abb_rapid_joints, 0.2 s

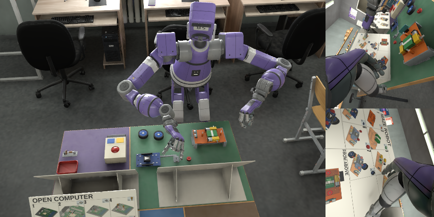R joints 80 51 -61 107 1 -47 25, 662 -213 168, 73 -36 -58, 65 63 43, 72, tips 15 -12 123, 15 105 124, 6 44 74, -10 40 67. L joints 56 69 -28 126 73 -49 -28, 490 200 152, 49 1 -87, -37 91 -19, 23, tips 15 -28 124, 24 -66 126, 6 -66 125, -10 -40 66. Torso joints 432. Base. Camera 1549 -325 1363, -71 5 -70, 8 100 -1
T_ROB_R: MoveAbsJ [79.7,51.1,-60.9,107.3,1.2,-47.3,25.3], vmax, fine, tool0;
T_ROB_R: g_MoveTo 71.9;
T_ROB_R: Set_thumb [15.1,-12.3,123.0];
T_ROB_R: Set_index [15.0,105.5,123.6];
T_ROB_R: Set_middle [5.9,43.8,74.1];
T_ROB_R: Set_ring [-10.3,39.8,66.5];
T_ROB_L: MoveAbsJ [56.0,68.7,-28.4,126.3,72.8,-49.2,-28.2], vmax, fine, tool0;
T_ROB_L: g_MoveTo 23.3;
T_ROB_L: Set_thumb [15.0,-27.5,123.9];
T_ROB_L: Set_index [23.6,-65.6,125.6];
T_ROB_L: Set_middle [5.9,-66.0,125.2];
T_ROB_L: Set_ring [-9.9,-40.3,66.0];
Set_torso [432.3];
Set_base [0.0,0.0,0.0];

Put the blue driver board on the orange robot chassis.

T_ROB_R: MoveAbsJ [88.6,53.2,-69.0,107.6,14.9,-60.4,31.7], vmax, fine, tool0;
T_ROB_R: g_MoveTo 71.6;
T_ROB_R: Set_thumb [14.9,-12.0,123.1];
T_ROB_R: Set_index [14.9,105.7,124.2];
T_ROB_R: Set_middle [5.9,43.8,74.0];
T_ROB_R: Set_ring [-10.3,39.8,66.4];
T_ROB_L: MoveAbsJ [56.2,68.8,-28.3,126.4,73.0,-49.4,-28.2], vmax, fine, tool0;
T_ROB_L: g_MoveTo 23.4;
T_ROB_L: Set_thumb [15.2,-27.1,124.1];
T_ROB_L: Set_index [23.6,-65.8,125.6];
T_ROB_L: Set_middle [5.1,-65.4,125.5];
T_ROB_L: Set_ring [-9.9,-40.3,65.3];
Set_torso [431.0];
